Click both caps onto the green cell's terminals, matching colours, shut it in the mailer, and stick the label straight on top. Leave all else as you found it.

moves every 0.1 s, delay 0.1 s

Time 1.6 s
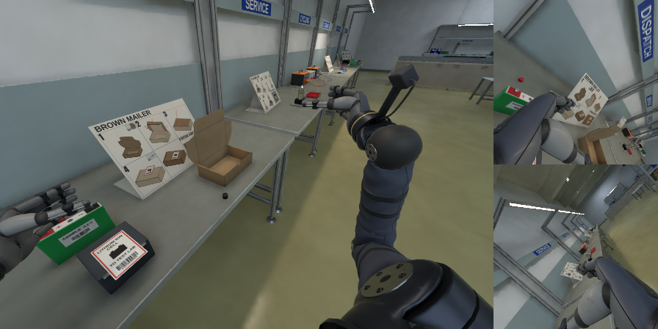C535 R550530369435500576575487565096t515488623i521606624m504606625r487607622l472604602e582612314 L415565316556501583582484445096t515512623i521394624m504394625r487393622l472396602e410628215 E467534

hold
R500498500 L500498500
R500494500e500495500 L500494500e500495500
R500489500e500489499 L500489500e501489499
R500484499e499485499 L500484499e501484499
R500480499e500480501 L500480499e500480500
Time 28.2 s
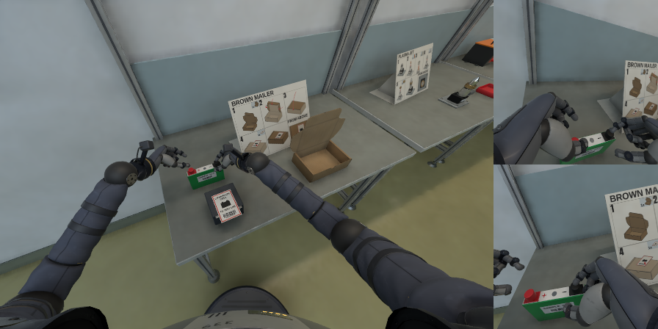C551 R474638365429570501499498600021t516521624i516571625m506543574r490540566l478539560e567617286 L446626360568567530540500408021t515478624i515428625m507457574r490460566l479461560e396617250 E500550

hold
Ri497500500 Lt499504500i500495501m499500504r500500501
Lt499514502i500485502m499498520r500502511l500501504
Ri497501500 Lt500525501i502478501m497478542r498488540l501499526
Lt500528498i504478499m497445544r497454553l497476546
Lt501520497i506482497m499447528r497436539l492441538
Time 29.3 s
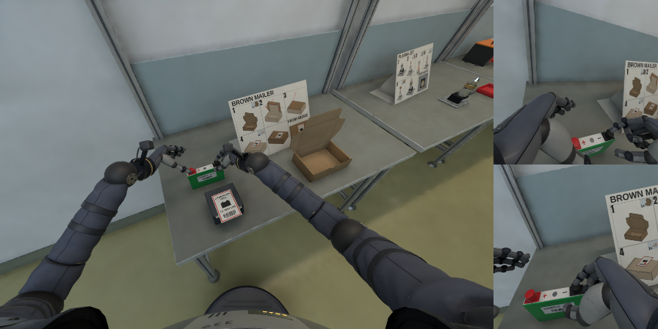C551 R474638365428570501499498600021t516521624i515571626m506543574r490540566l478539560e567617286 L446626360568567530540500408096t515511623i521397625m504394626r487396622l472401605e396617250 E500550

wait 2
Ri497501500
R500506499 L500502501t500487502i500506501m500506500r500508500l500506503
R501498499i497502500 L500504501t500482502i500511501m500512500r500513500l500510505
R506488500 L500507501t500484501i500509500m500511500r500513500l500511505
R515477501i499500499 L500509501t500489500i500505499m500511500r500513500l500511502
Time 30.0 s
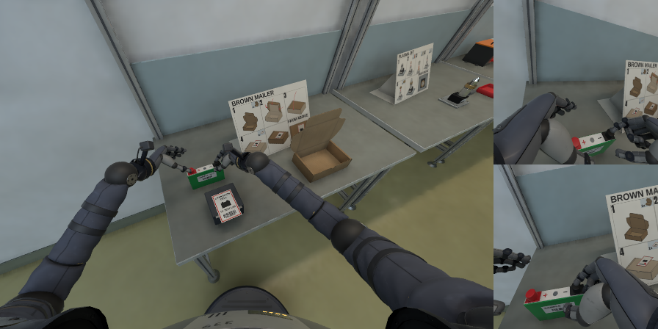C551 R474638365429571500498499600021t516521624i514573626m506543574r490540566l478539560e567616286 L446627360568567530540500408085t515501625i521404627m504400626r487401621l473404607e396617250 E500550

R523471500i501499499e522490506 L501510499t500495500i500506499m500512500r500512500l500505501
R529470500 L501511499t500495500i500509500m500511500r500505500l500504500
R529471500 L501510499i500508500m500505500r500504500
R523477501 L500508500i500503500m500503500
R515485501 L500506500t500500499i500498500m500501500
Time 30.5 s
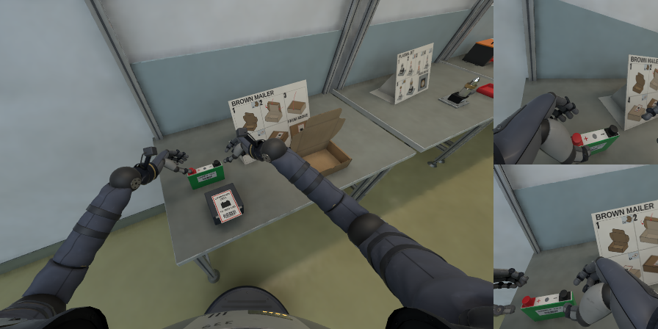C551 R486623365429571500499499600021t516521624i515572625m506544574r490540566l478539560e578612288 L446632360568567529539500408058t515489625i521416626m504417626r487416621l473415609e397618248 E500550

R507493500 Lt500495500i500501500m500503500
L500501500t500499500i500499500m500501500
Lt500494500i500503499m500502499
Lt500502500m500499499
L502502501t500496500i500504500m500505500r500505500l500505500
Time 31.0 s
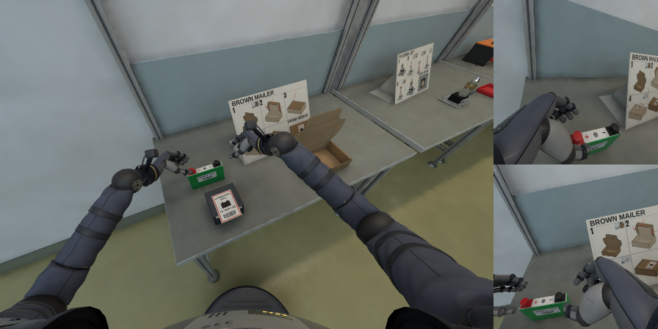C551 R490619365429571499499500600021t516521624i515572625m506544574r490540566l478539560e582610288 L446634360568567529540500408053t515486624i521417626m504419625r487417621l473415609e398618248 E500550

L507509503t500496500i500505500
L511516505t500496500i500505500r500505500l500504500
L514519506t500498500i500505500m500503500r500504500l500504500
L515520506t500497500i500502500m500501500l500503500
L515521506500499501500t500499500i500501500m500501500l500501500
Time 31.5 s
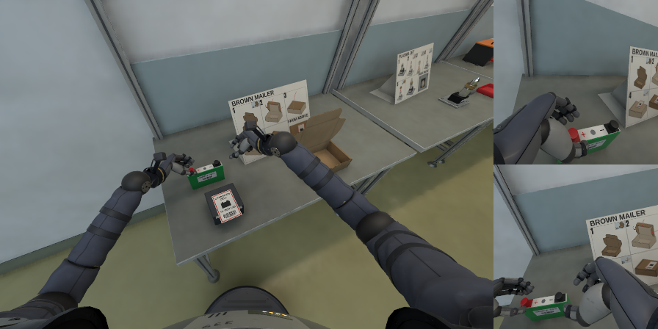C551 R490619365429571499499500600021t516521624i515572625m506544574r490540566l478539560e582610288 L451640362569567529539500408043t515481624i521424625m504424625r487424621l473421609e402621249 E500550

L514520506t500497500i500502500m500501500l500501500
L513518506t500501500i500501500
L511515504
L506508502
hold
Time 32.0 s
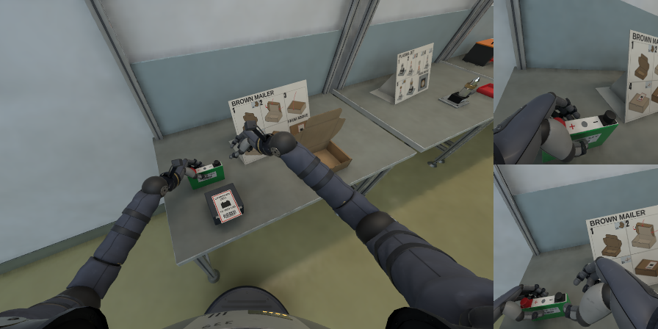C551 R490619365429571499499500600021t516521624i515572625m506544574r490540566l478539560e582610288 L458650365568567530540500408040t515480624i521426625m504426625r487425621l472424609e410625251 E500550

Ll500499500
hold
Lt500495500i500505500m500505500r500505500l500504500
hold
R500500500 Lt500495500i500505500m500505500r500505500l500505500
Lt500496500i500505500m500505500r500505500l500505500
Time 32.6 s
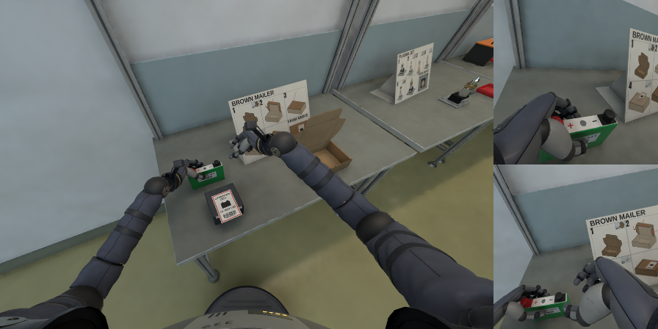C551 R490619365429571499498500600021t516521624i515572625m506544574r490540566l478539560e582610288 L458651365568567530540500408033t515478624i521430625m504430625r487429621l472426609e411625251 E500550

Lt500496500i500505500m500505500r500505500l500505500
Lt500496500i500505500m500505500r500505500l500505500
Lt500501500i500505500m500505500r500505500l500505500
Lt500494498i500502499m500501499r500506500l500506500
Lt502478493i500510496m500504497r501503499
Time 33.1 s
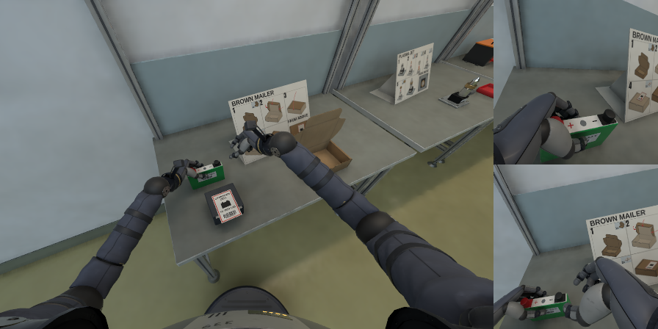C551 R490619365429571499499500600021t516521624i515572625m506544574r490540566l478539560e582610288 L458650365568567530540500408025t515475625i521436626m504436626r487435622l472434609e411625251 E500550

Lt504463485i499516493m500508496r501505498
R500498500 L500496499t505458481i499519492m500510496r501506498l501503499
R500494500 L500487500t505460482i499519493r500505498l501504499
R500489499 L502476499500500499500i499520493m500511496r500506498
R500483498 L510464496501502499500t504461482i499521492l501502500
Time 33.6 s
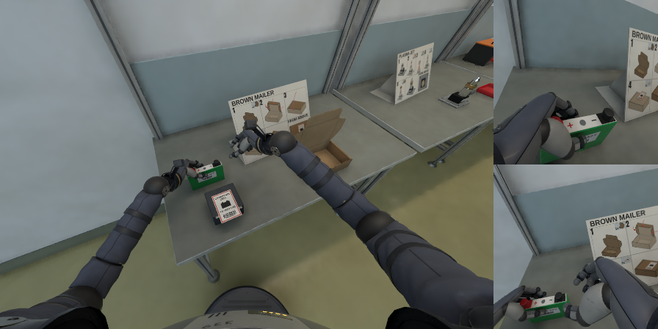C551 R490618365429571499499500600021t516521624i515572625m506544574r490540566l478539560e582610288 L458650364568568529540500408021t516472624i521436625m504436625r487437622l472438609e411625251 E500550

R501478498 L521460491501505499500i500523491
R501473499 L533461486501509500500e499496511
R501470499 L542465483500511500500e502497513
R500469499 L546469482500511500500e507499515
R500468499 L548472481500512499500e511500516
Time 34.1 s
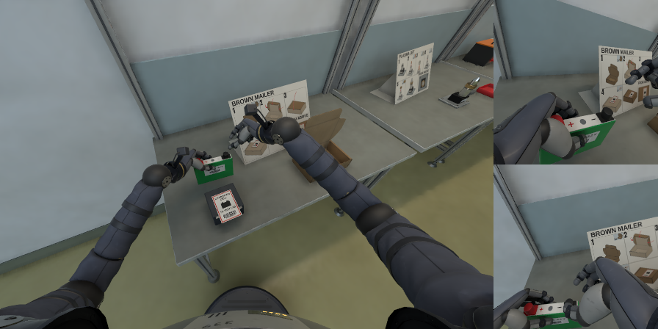C551 R490606365429571499499500600021t516521624i515572625m506544574r490540566l478539560e581606293 L472632359571567522529500404021t516471624i521435625m503436625r487438621l473439609e411624256 E500550

R500468499 L550479480500513499500e514501516
R501474499 L552486480500513500500t502462482l499502500e517502515
R500486499 L551493480500513500500e519503513
R500496499 L547496482500512499500e518502511
R500505499 L536498485500510499500l500500499
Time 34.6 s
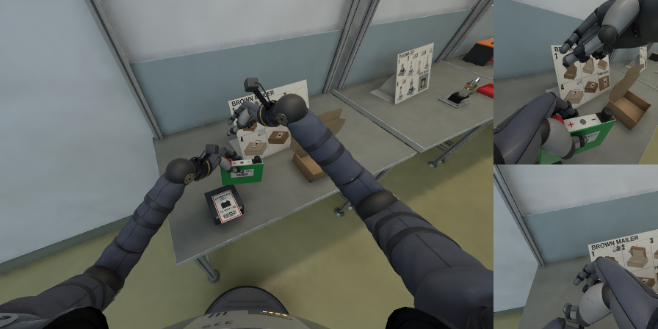C551 R490592365429571499499500600021t516521624i515572625m506544574r490540566l478539560e580600298 L500623348574567505506500400021t516472624i521436625m503436625r487438621l472439610e420625264 E500550

R500508499 L523497490500506500500
L509497495
R500501499 Lt502462482l500502500
hold
hold
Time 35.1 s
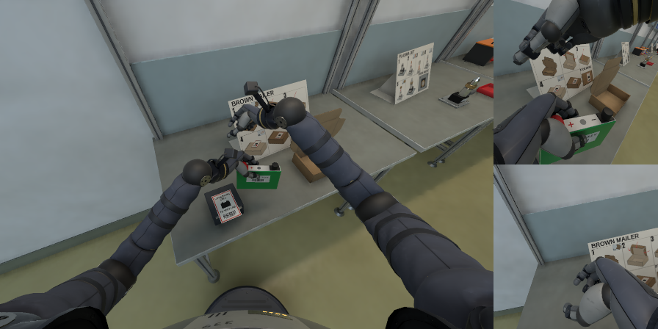C551 R490595365429571499499500600021t516521624i515572625m506544574r490540566l478539560e580601297 L511623343574567497496500400021t516472624i521436625m503436625r487437621l472438609e424626266 E500550

hold
hold
R500499498
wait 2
R500499499
Lt501462482 B500500497
B500500490
B500500481
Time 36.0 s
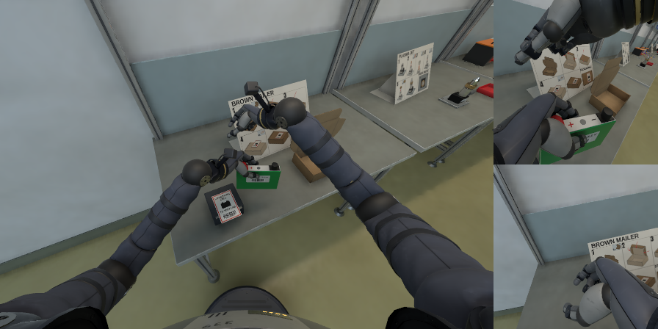C551 R490595364429571499499500600021t516521624i515572625m506544574r490540566l478539560e581601297 L511623343574567497496500400021t516472624i521436625m503436625r487437621l472439609e424626266 E500550

B500500472
L502498499 B500500464
R502499499 B500500456
L501497499500501499500 B500500449
B500500443
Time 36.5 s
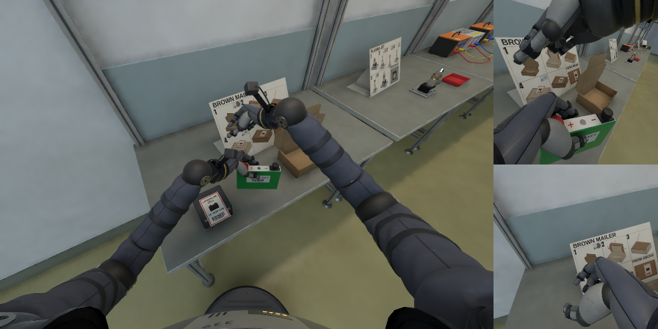C551 R490595364429571499499500600021t516521624i515572625m506544574r490540566l478539560e581601297 L511623343574567497496500400021t516472624i521436625m503436625r487437621l472439609e425626266 E500550

B500500438
B500500432
B500500427
R501499499500501500500 B500500424
Lt500462482m502511496 B500500422
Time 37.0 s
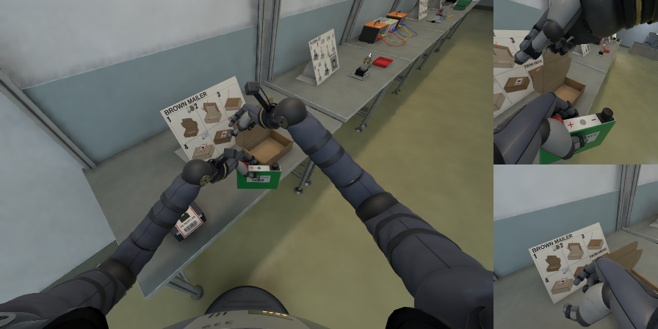C551 R491595364429571499498500600021t516521624i515572625m506544574r490540566l478539560e581601297 L511623343574567496496500400021t516472624i521436625m503436625r487437621l472439609e424626266 E500550

R500499498 B500500420
L500497498501500500500 B500500418
B500500418
B500500419
B500500421
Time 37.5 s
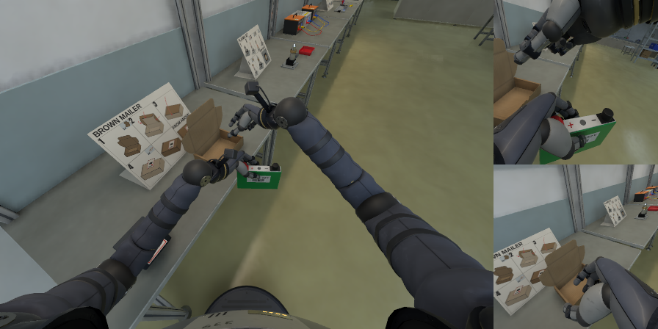C551 R491594365429571500499500600021t516521624i515572625m506544574r490540566l478539560e581601297 L511623343574567497495500400021t515472624i521436625m505436625r487437621l472438609e424626266 E500550

L499498499 B500500424
B500500427
B500500431
B500500437
B500500443
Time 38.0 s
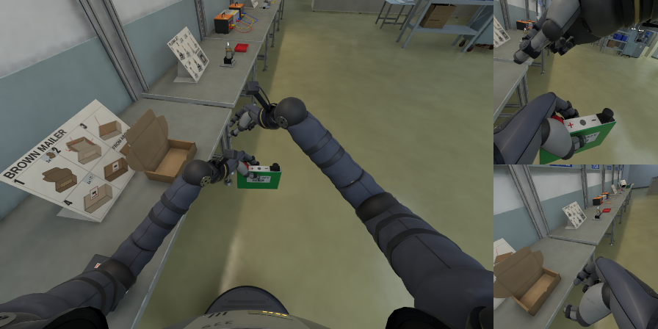C551 R491594365429571500499500600021t516521624i515572625m506544574r490540566l478539560e581601297 L511623343574567497495500400021t515472624i521436625m505436625r487437621l472438609e424626266 E500550

L498497499 B500500450
B500500457
B500500464
R498499499 B500500472
L498497499 B500500480
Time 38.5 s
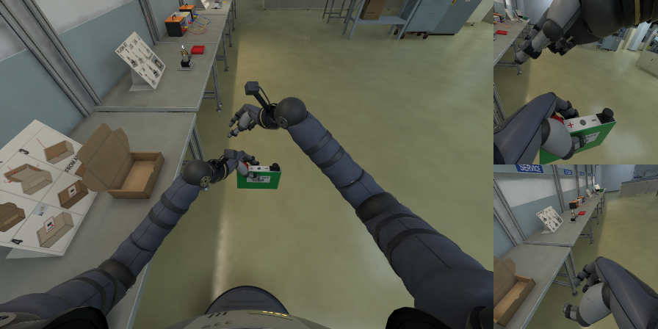C551 R491594365429571500499500600021t516521624i515572625m506544574r490540566l478539560e581601297 L511623343574567497495500400021t515472624i521436625m505436625r487437621l472438609e424626266 E500550

R498500499500499500500 B500500489
B501500496
L498498500 B506500500
L498498500 B513500501
R500500501 Lr501506498l502502499 B521500500
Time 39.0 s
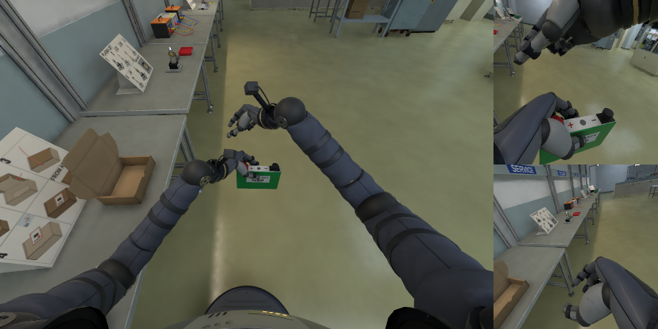C551 R490594365429571499498500600021t516521624i515572625m506544574r490540566l478539560e581601298 L511623343574567497495501400021t515472624i521436625m505436625r487437621l472438609e424626267 E500550

B529500500
B536500500
B542500500
B548500499
B553500499
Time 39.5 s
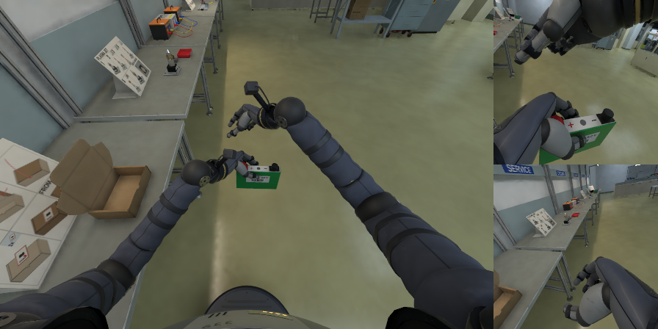C551 R490594365429571499499500600021t516521624i515572625m506544574r490540566l478539560e580601297 L511623343574567497496500400021t515472624i521436625m505436625r487437621l473438609e424626266 E500550

B558500499
B563500499
B566500499
B568500499
B570500499
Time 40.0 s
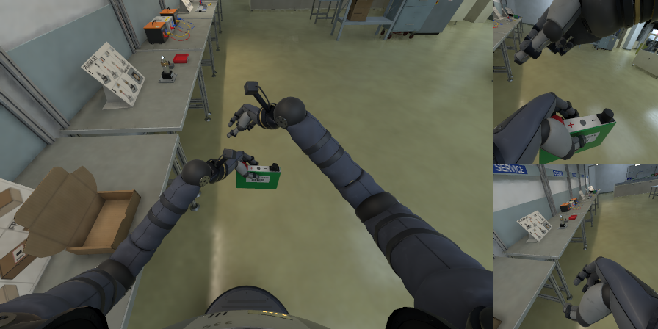C551 R490594364429571499499500600021t516521624i515572625m506544574r490540566l478539560e580601297 L511623343574567497496500400021t515472624i521436625m505436625r487437621l473438609e424626266 E500550

Lt502462482l500502500 B571500500
B571500500
B570500499
B568500499
B565500499
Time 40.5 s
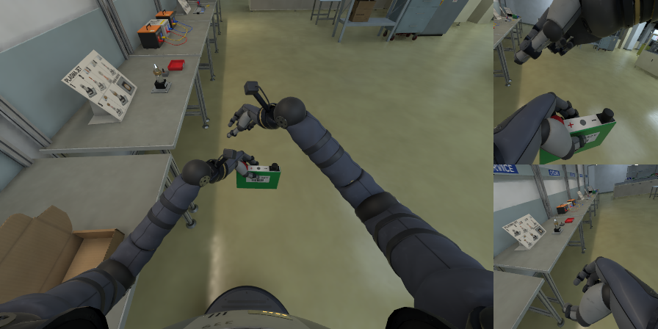C551 R490595364429571499498500600021t516521624i515572625m506544574r490540566l478539560e581601297 L511623343574567497495500400021t515472624i521436625m505436625r487437621l472438609e424626266 E500550

B561500499
B557500499
B552500500
B547500500
B541500499
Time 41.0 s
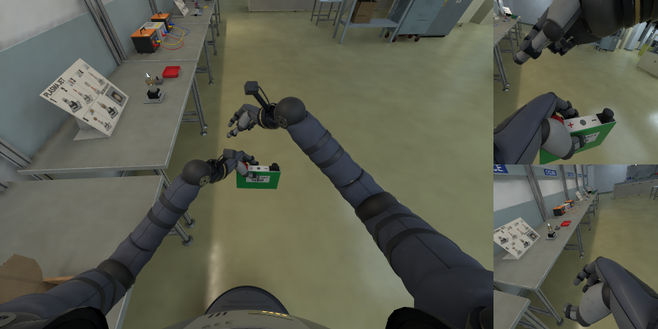C551 R490595364429571499498500600021t516521624i515572625m506544574r490540566l478539560e581601296 L511623343574567497495500400021t515472624i521436625m505436625r487437621l472438609e424626265 E500550

B534500499
B527500500
B519500500
B512500500
hold
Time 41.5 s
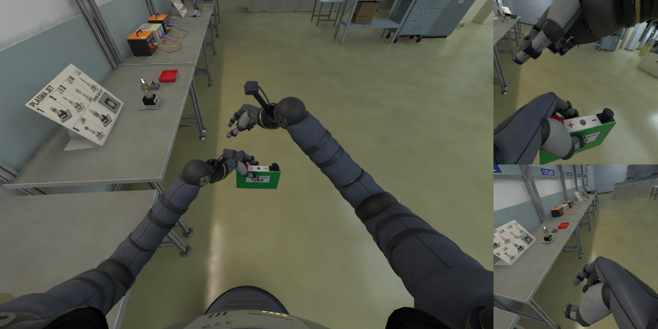C551 R490595364429571499498500600021t516521624i515572625m506544574r490540566l478539560e581601296 L511623343574567497495500400021t515472624i521436625m505436625r487437621l472438609e424626265 E500550

B500500504
B499500510
B500500517
B500500523
R498501501 B500500530
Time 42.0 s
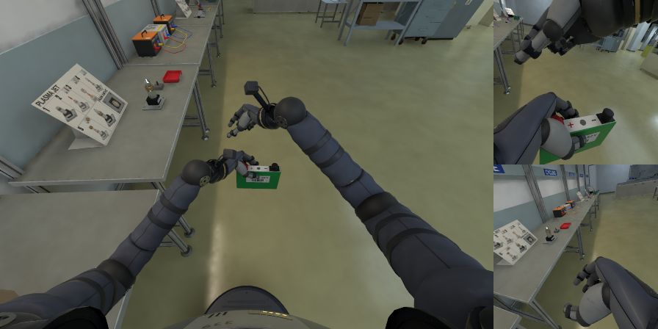C551 R490594365429571499498500600021t516521624i515572625m506544574r490540566l478539560e580601297 L511623343574567497495501400021t515472624i521436625m505436625r487437621l472438609e424626266 E500550

L498497499500499500500 B500500536
B500500541
R499498498 B500500546
B500500551
L499498500 B500500556
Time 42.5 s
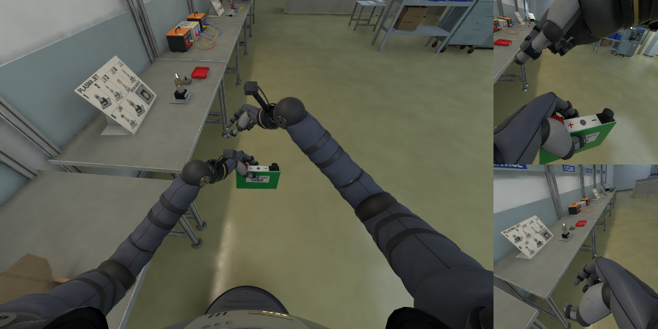C551 R490594365429571499498500600021t516521624i515572625m506544574r490540566l478539560e580601297 L510623343574567498496500400021t515472624i521436625m505436625r487437621l472438609e424626266 E500550

R499500499 Lt502462483l501503499 B500500561
B500500566
L498497499 B500500570
B500500573
B500500576
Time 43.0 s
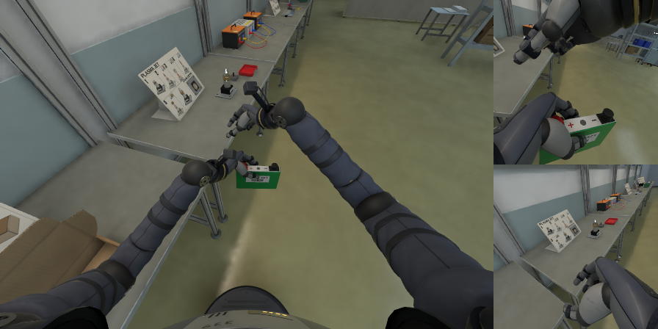C551 R490595364429571499498500600021t516521624i515572625m506544574r490540566l478539560e580601297 L510623343574567497496500400021t515472624i521436625m505436625r487437621l472438609e424626266 E500550

B500500578
B500500580
B500500582
R499499498 B500500584
B500500584
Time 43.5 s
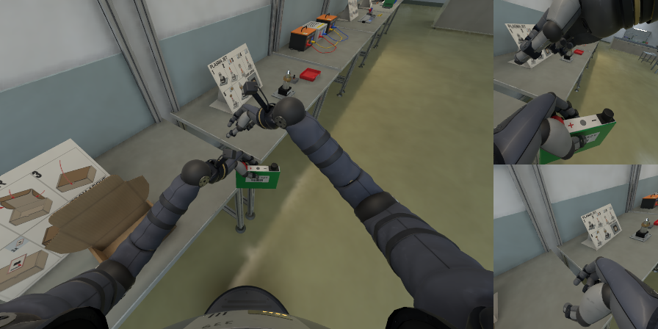C551 R490595364429571499498500600021t516521624i515572625m506544574r490540566l478539560e580601297 L510623343574567497496500400021t515472624i521436625m505436625r487437621l472438609e424626266 E500550

B500500584
B500500584
B500500584
B500500582
B500500580
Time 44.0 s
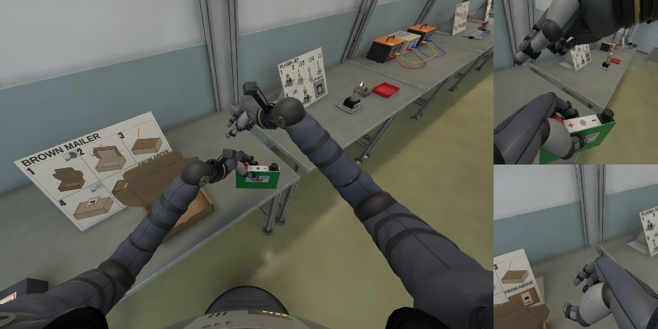C551 R489595364429571499498500600021t516521624i515572625m506544574r490540566l478539560e580601297 L510623343574567497496500400021t515472624i521436625m505436625r487437621l472438609e424626266 E500550

B500500577
B500500575
B500500572
R501499499 B500500568
Lt503462482m499510495l500502500 B500500563
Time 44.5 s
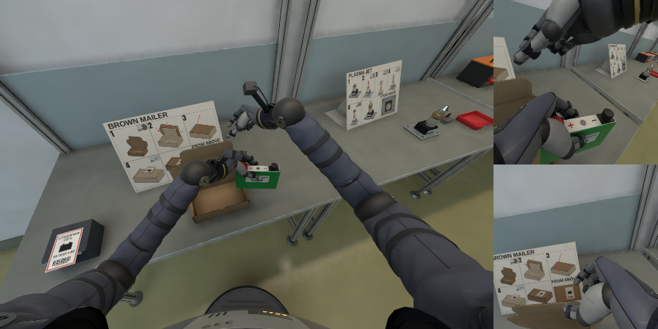C551 R489595364429571499498500600021t516521624i515572625m506544574r490540566l478539560e580601297 L510623343574567497496500400021t515472624i521436625m505436625r487437621l472438609e424626266 E500550

B500500559
B500500554
B500500549
B500500544
R501499499 B500500538
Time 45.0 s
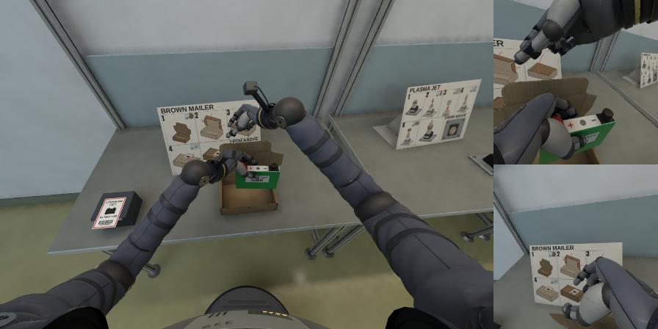C551 R490595364429571499498500600021t516521624i515572625m506544574r490540566l478539560e580601297 L510623343574567497496500400021t515472624i521436625m503437625r487437621l472438609e424626266 E500550

L501497499 B500500532
B500500526
B500500520
R501499499 B500500514
R502499499 L500498499 B500500507
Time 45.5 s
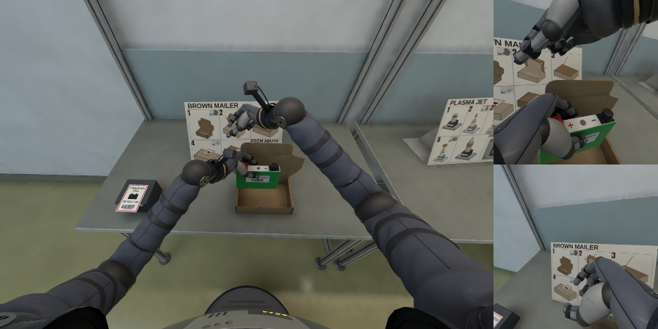C551 R490594365429571499498500600021t516521624i515572625m506544574r490540566l478539560e580601297 L511623343574567498496500400021t515472624i521436625m503437625r487437621l472438609e424626266 E500550

hold
hold
hold
hold
L499497499
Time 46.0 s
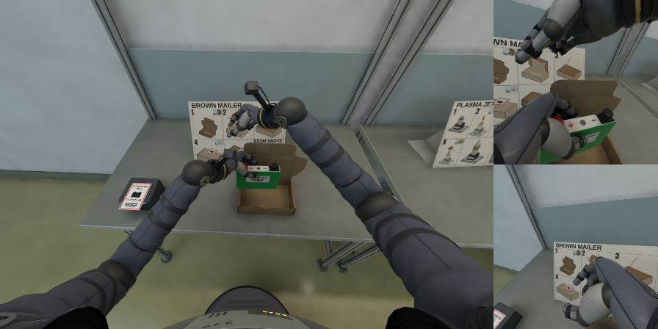C551 R490594365429571499498500600021t516521624i515572625m506544574r490540566l478539560e580601297 L511623343574567498496500400021t515472624i521436625m503437625r487437621l472438609e424626266 E500550

hold
hold
L508505493500501500500
L517512486500503500500
L522516482500504500500
